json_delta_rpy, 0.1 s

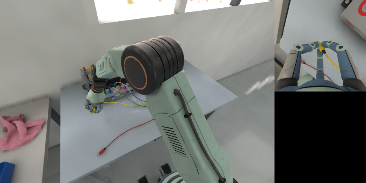R 491 253 80, -4 38 -93, 11 -92 -38, 11, tips 0 -13 145, 12 6 145, -13 7 146. Base. Camera 48 177 631, 62 -29 -73, -42 -91 0

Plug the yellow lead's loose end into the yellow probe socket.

{"arm": {"position": {"x": 5.8, "y": -4.2, "z": 3.9}, "rotation": {"roll": -4.1, "pitch": -0.9, "yaw": 0.7}, "grip": 0.00, "thumb": {"thumb_x": 0.0, "thumb_y": 2.0, "thumb_z": -1.0}, "index": {"index_x": -2.0, "index_y": -0.5, "index_z": -2.1}, "middle": {"middle_x": 1.2, "middle_y": -1.4, "middle_z": -1.9}}}
